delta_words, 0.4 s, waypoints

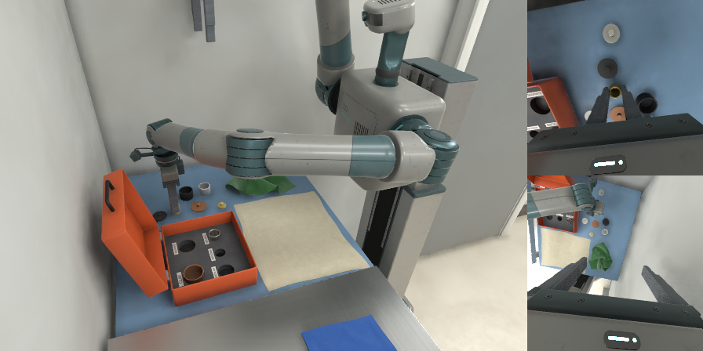R -169 235 1068, 0 100 0, -39 0 92, 128. L -272 718 862, 0 100 0, -32 0 95, 27. Base. Camera 749, 1 57 82, 100 -2 0

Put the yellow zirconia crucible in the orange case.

R right 0 L right 12 up 56 near 10 tipaway 0 close 4 B500500500
